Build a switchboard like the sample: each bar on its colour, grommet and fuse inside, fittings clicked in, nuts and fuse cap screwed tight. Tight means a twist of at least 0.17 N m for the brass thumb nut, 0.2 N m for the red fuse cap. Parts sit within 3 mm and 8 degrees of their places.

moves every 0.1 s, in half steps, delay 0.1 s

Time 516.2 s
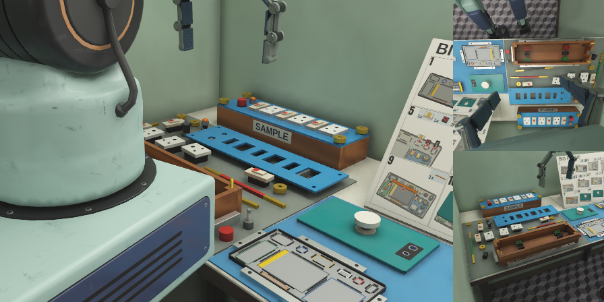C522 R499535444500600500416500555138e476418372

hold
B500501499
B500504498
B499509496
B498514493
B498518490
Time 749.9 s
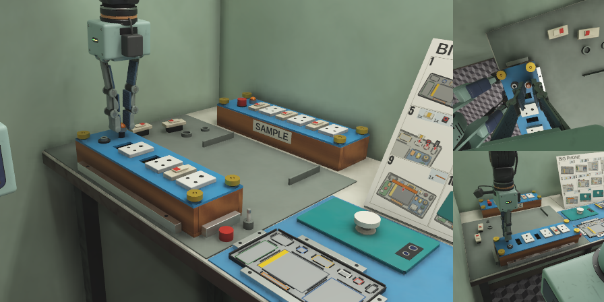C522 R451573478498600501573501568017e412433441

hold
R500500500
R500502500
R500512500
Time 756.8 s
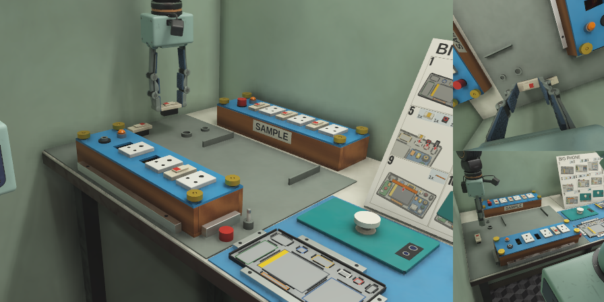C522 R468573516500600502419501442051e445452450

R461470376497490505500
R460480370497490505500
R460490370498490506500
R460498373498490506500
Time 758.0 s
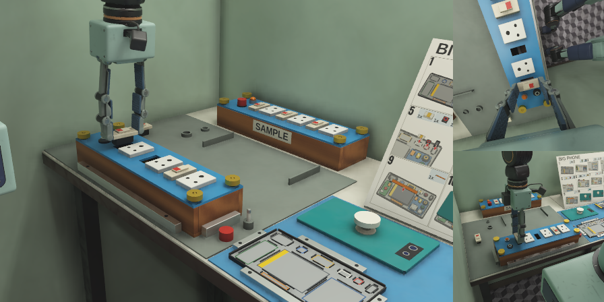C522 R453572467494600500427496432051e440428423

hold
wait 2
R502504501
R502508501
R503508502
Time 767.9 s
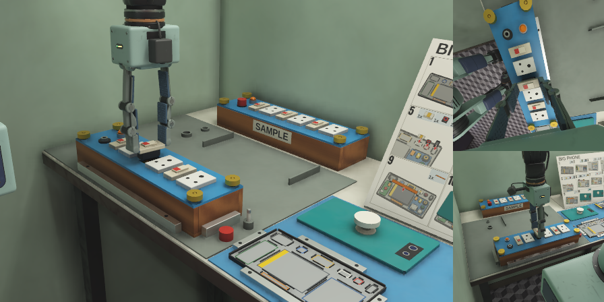C522 R467572452501600493574504567051e420430436

R504508501
R506502502498500499500
R503502500500500493500
R497506500499500487500
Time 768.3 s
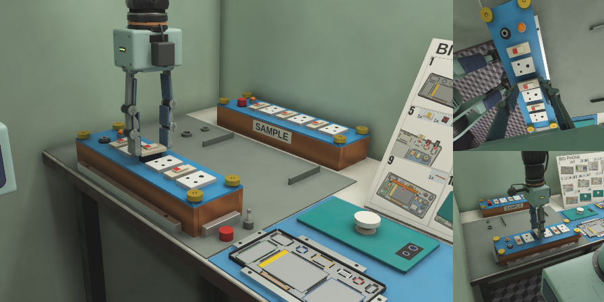C522 R468573452501600491574505567051e420432438

R497504500500500490500
hold
hold
R500512500
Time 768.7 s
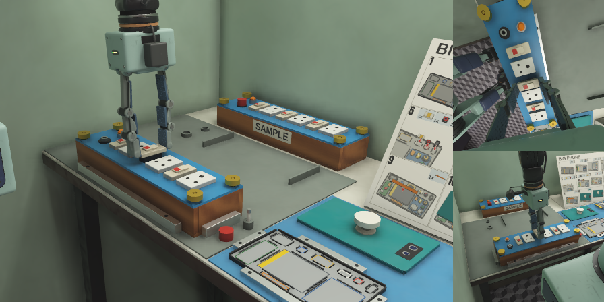C522 R467573452506599492574501567051e417431438

R500524500
R500530500
R501528498
R501524498
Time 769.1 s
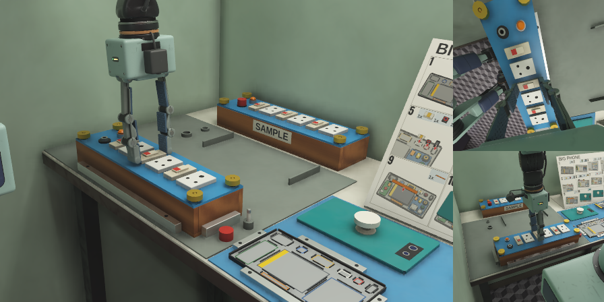C522 R467576452507599492574501567051e419433440

R501520498
R500514500
R500506500
R500502500
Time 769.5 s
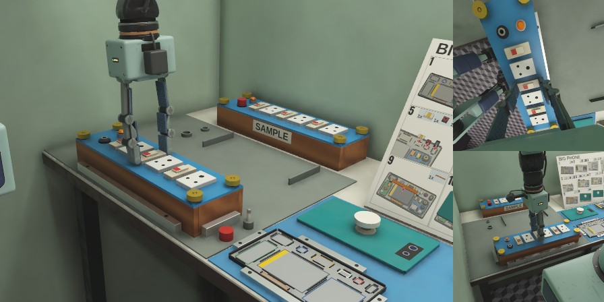C522 R467576452507599492574501567051e419433440

R500498500
R500496500
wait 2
R500496500500500500510
R500496500500500500506
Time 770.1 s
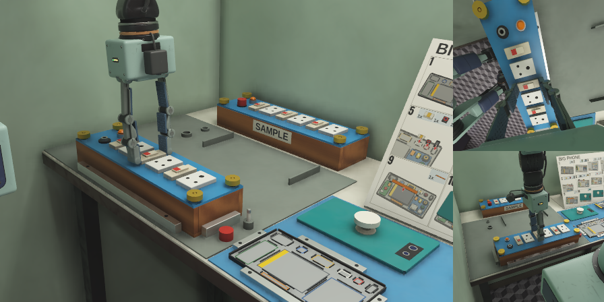C522 R467576452506599492574501567051e418433440

hold
hold
hold
hold
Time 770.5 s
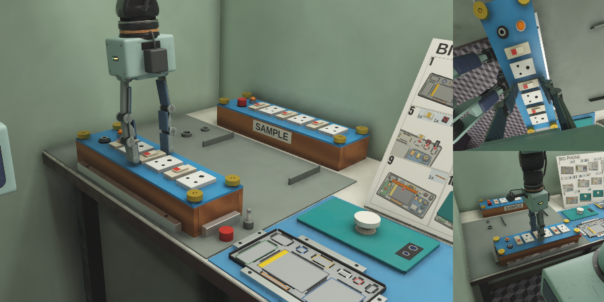C522 R467576452507599492574501567057e418433440

R500486500
R505472496
R528468478502500501500
R553474457503500502460
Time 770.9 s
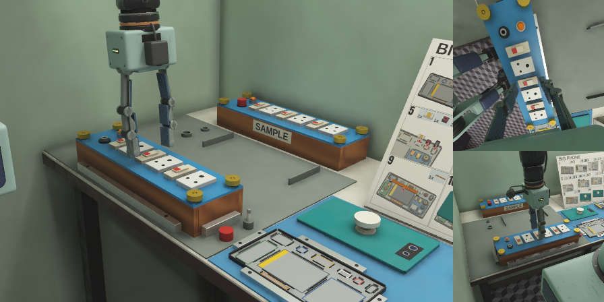C522 R468572451506599492574501568057e417431438

R579484438505498503460
R591494428505498503460
R598498422505500503500
R599500421507500505500
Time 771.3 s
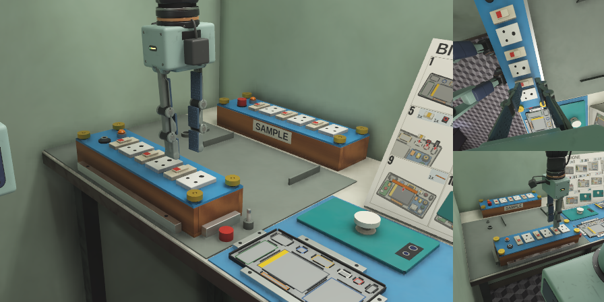C522 R486569437504600496573500568029e429429431

R598508422507500505500
R587518430505500503500
R563538449
R537552470
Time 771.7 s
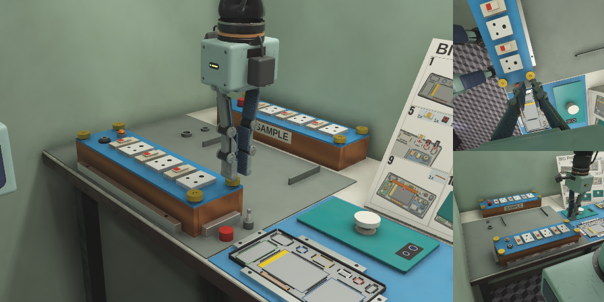C522 R505572421500600500573500568016e448432425

R517544487501500498500
R505526496
R500512500
R499506502
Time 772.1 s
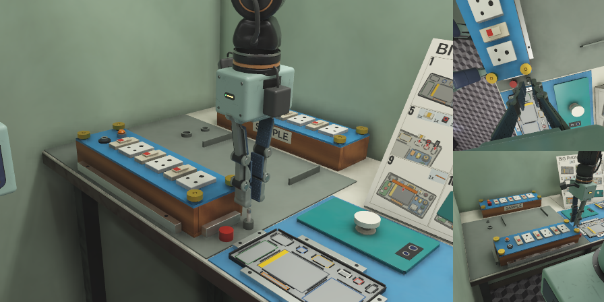C522 R509580418500600500573500568016e458438424

hold
hold
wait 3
R501508498
R500514497
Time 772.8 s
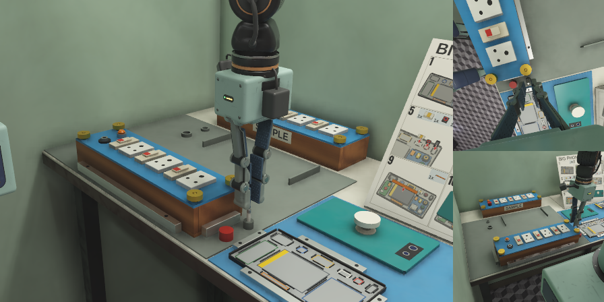C522 R509580419501600500573499568016e458438424

R498518499
R498516499
R501510498
hold
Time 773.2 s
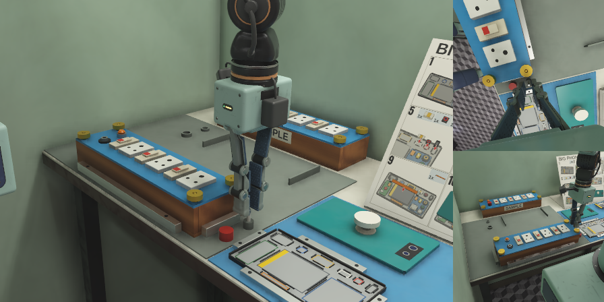C522 R508584418500600500573500568016e460440424

hold
R499500502500500500484
hold
R500500500
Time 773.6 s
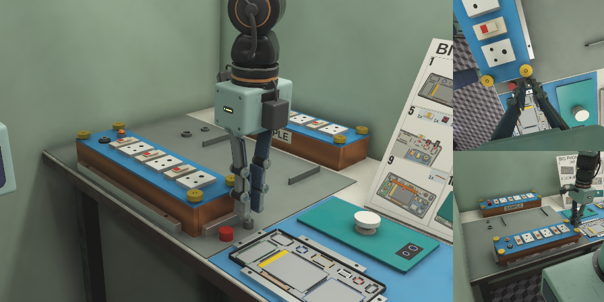C522 R509584418501600500573499568013e460441424

hold
hold
hold
hold
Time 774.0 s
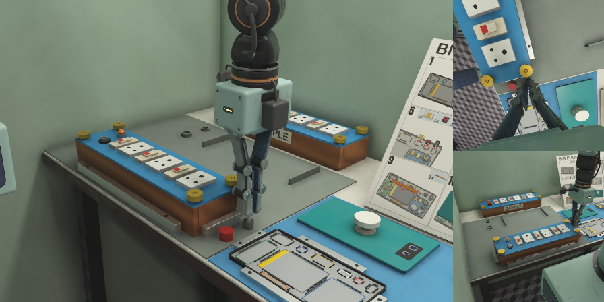C522 R509584418500600500573500568005e460441425

hold
R500484500
R500466500
R496442502
R490424507499498502500
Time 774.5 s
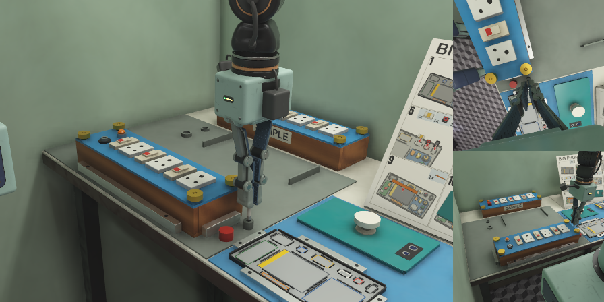C522 R509579418501600500573499568005e458438424

R477422518499496502500
R459440532499496502500
R436464552499494502500
R415484567499490502500
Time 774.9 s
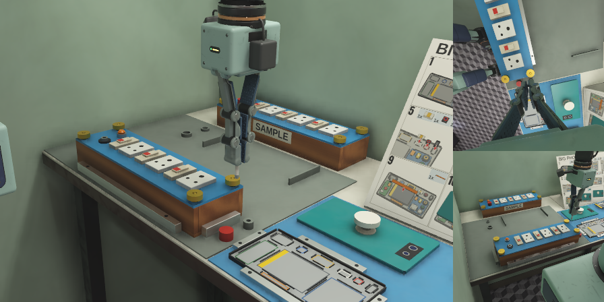C522 R502564424500600500571499570005e445430422

R404494579500488500500
R399494583502488501500e433482508
R396494583500488503500e434486507
R395494585500490503500e440488501
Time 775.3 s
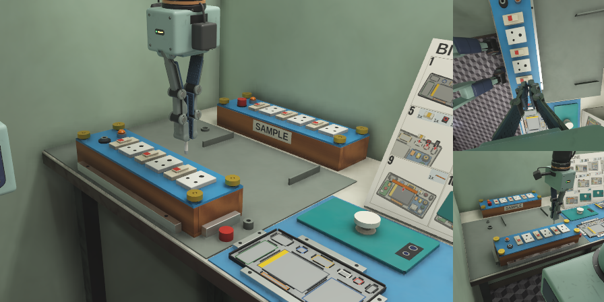C522 R481562441501600500565499576005e430425423

R395494585502490501500
R395492585502488501500
R397492581500488503500
R404496579500488503500
